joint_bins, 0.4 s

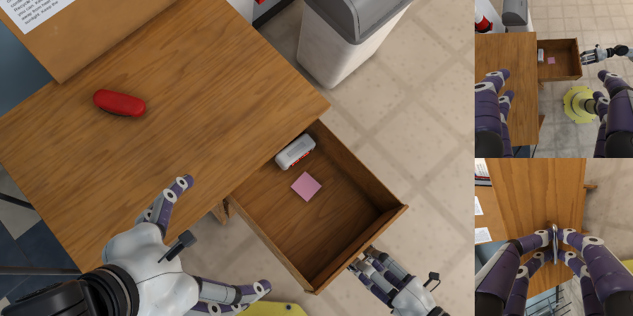R joints -40 29 -3 127 -114 26 -52, 434 -261 85, 69 59 -42, -32 -27 -91, 0, tips 30 -3 231, 29 4 232, -29 11 234, -29 -7 232. L joints -14 129 42 144 120 -38 109, 446 165 625, 33 -48 -81, -81 -58 1, 202, tips 29 117 235, 29 -117 234, -29 -117 234, -29 117 234. Torso joints 599. Camera 386 122 1396, 27 -1 -96, -2 -100 0

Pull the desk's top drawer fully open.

124 132 129 129 134 124 124 0 128 114 135 128 149 140 128 156 141 128 103 140 128 128 128 128 128 128 128 255 128 128 128 128 128 128 128 128 128 128 128 128 128
